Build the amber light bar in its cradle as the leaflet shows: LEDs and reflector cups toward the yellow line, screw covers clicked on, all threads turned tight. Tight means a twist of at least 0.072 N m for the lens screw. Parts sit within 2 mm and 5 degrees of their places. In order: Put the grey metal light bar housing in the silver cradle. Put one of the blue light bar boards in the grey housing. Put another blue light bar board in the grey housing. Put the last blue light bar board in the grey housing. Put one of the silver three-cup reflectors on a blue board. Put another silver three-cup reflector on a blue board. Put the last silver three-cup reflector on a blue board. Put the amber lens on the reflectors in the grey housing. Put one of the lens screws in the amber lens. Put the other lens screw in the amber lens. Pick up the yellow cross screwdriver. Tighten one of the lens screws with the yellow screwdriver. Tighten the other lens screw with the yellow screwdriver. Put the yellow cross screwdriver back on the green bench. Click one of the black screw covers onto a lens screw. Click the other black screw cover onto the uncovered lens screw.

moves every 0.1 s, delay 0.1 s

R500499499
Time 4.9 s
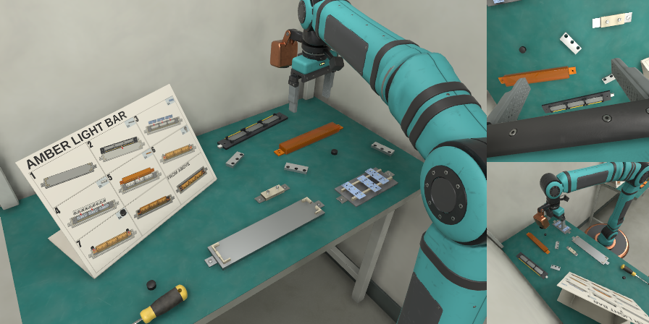C539 R540625466500600500422500438110

R499497499
R498495501501502501460
R494498507503507502460
R488505515506515504462
R481516525510523505500
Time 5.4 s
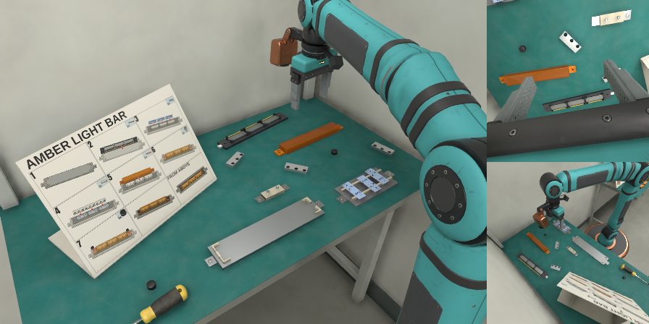C539 R539624467499600501420500440080

R474525533513529505500
R470531538515533505500
R468534541516535504500
R467535541517535503500
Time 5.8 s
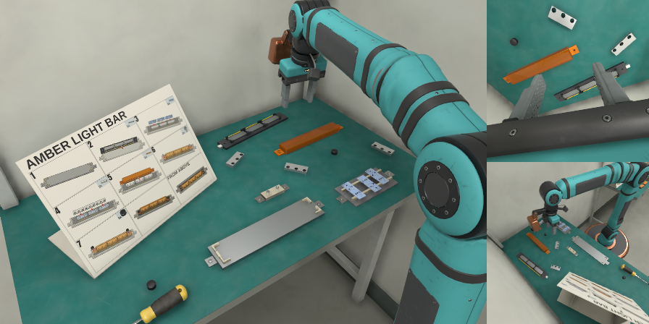C539 R531631477496599514406501467064

R467535541517534501500
R467535540517533500500
R468535540516533498500
R468535539516533497500
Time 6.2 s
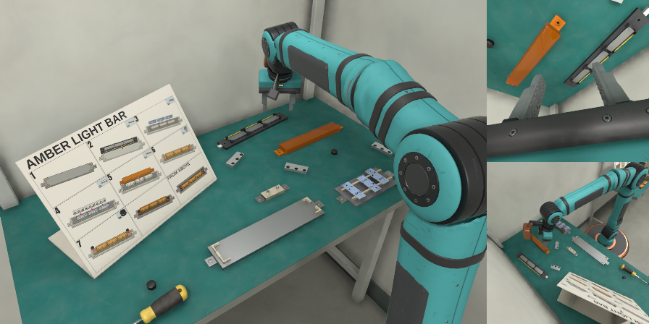C539 R520644491503594533400501508064

R469535539515532495500
R470535538515532493500
R472536538513531492500
R477535535512529492500
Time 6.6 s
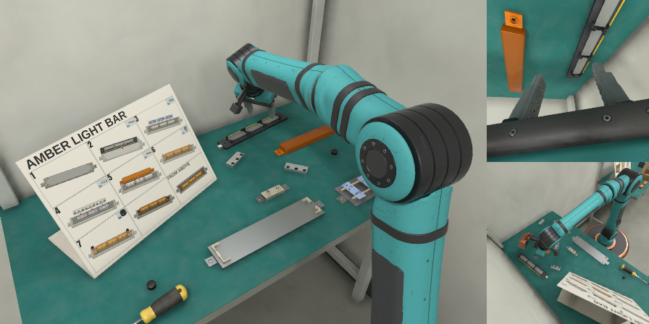C539 R509656505523587544411501546064

R484532530510525492500
R493525522507519494500
R499518514505513496500
R502510507
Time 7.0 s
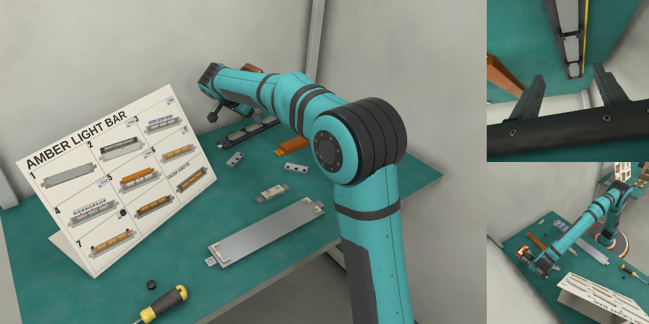C539 R502668516544578543430500571064

R502504503501503499500
hold
hold
R500499499
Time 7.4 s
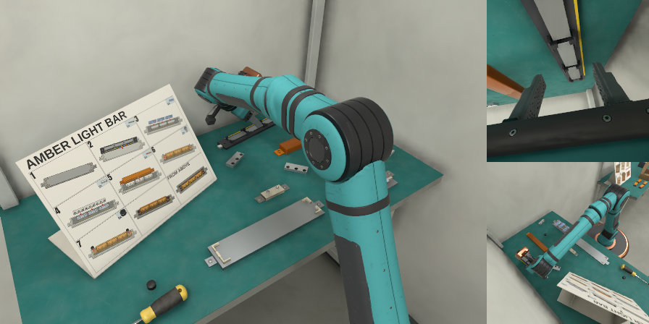C539 R503671518548577542434500575064

hold
hold
R500498498
R500497498
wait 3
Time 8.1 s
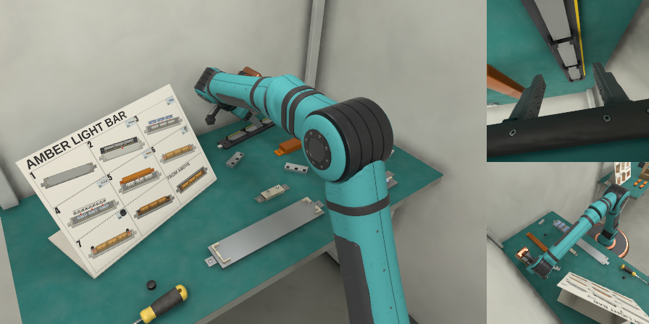C539 R503671518548577542434500575064

R502501501
R505504504
R508511508
R509517510
R507521508
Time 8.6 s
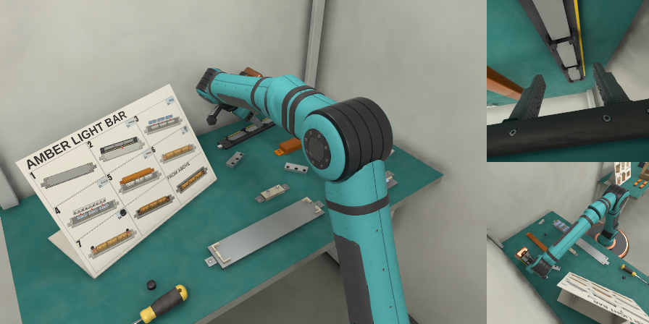C539 R504672519548577542434500575064

R505521504
R502515501
R501510499
hold
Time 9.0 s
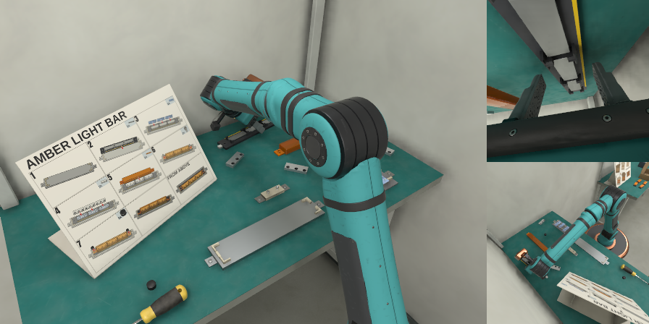C539 R506680522548577542434500575064

hold
hold
R500498499501500499460
R500498499500500499460
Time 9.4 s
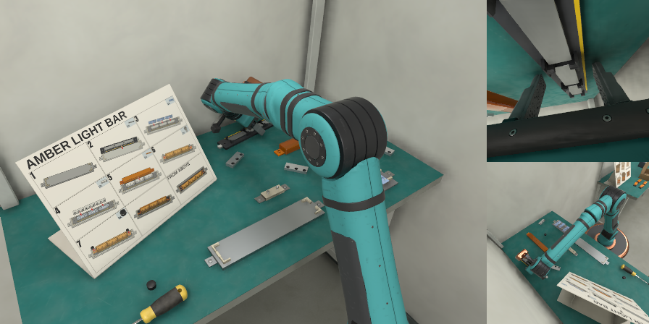C539 R506681522548577542434500575064

R500498499500500500460
R500499499500500500490
R500499499500500500490
R500499499500500500490
hold
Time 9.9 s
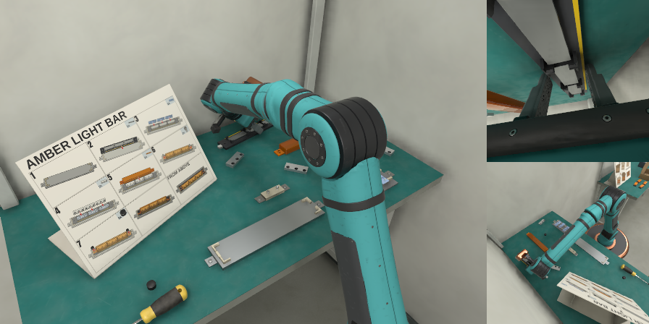C539 R506681522549576542434500575045

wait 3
R500493499
R500487498500499500500
R500474494500495500500
R501464487501489500500
R501458473501479500500
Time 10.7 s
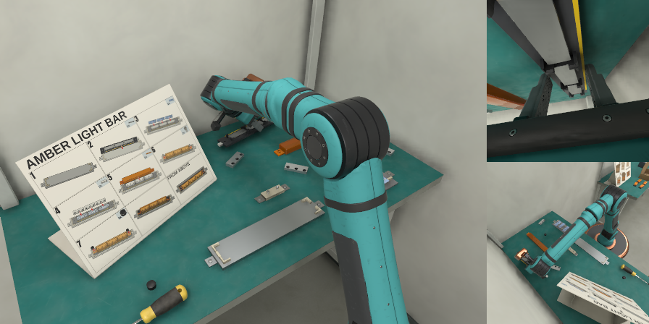C539 R506677521547577543432500573045

R501460461501469500500
R501467450500461500500
R501475445500458500500
R501484443500457500500
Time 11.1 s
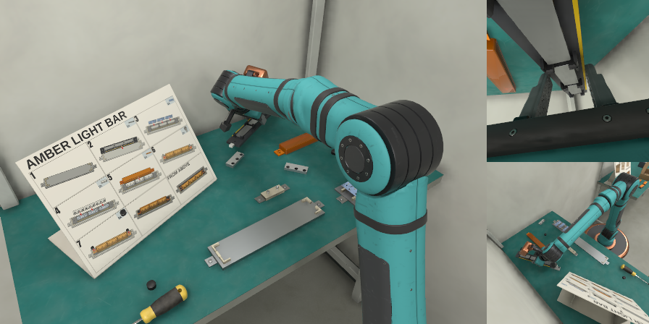C539 R507664508529576558410500544045

R501489443500458500500
R501492445500460501500
R501493449500463501500
R501495454500468501500
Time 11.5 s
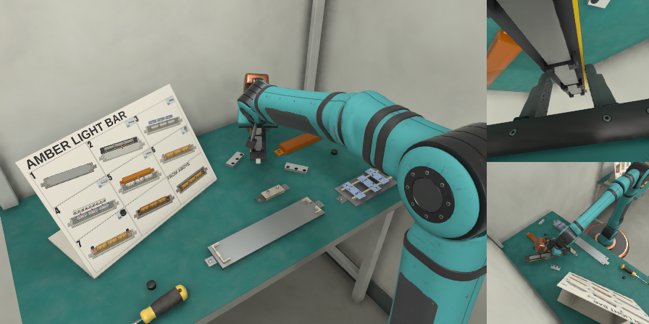C539 R507661490498576564400501496045

R501496459500471500500
R501498461500473500500
R501498462500473500500
R501499460500473501500
